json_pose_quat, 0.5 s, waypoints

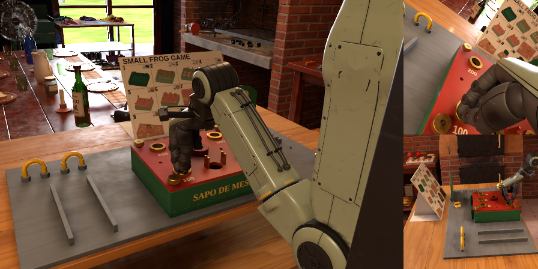R 450 125 118, 0 1 -100, 100 7 0, 0, tips 19 50 148, 32 57 148, 8 57 148, -13 49 74. Base. Camera -288 308 522, 88 -27 -39, -28 -96 3
{"arm": {"position": [0.450, 0.125, 0.118], "rotation": [0.005, -0.682, -0.731, -0.003], "gripper": 0.000, "thumb": [0.019, 0.050, 0.148], "index": [0.032, 0.057, 0.148], "middle": [0.008, 0.057, 0.148], "ring": [-0.013, 0.049, 0.074]}, "base": [0.000, 0.000, 0.000]}

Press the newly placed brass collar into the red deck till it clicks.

{"arm": {"position": [0.455, 0.125, 0.116], "rotation": [0.000, -0.684, -0.730, 0.000], "thumb": [0.024, 0.076, 0.135], "index": [0.028, 0.049, 0.144], "middle": [0.006, 0.050, 0.143], "ring": [-0.013, 0.050, 0.068]}}
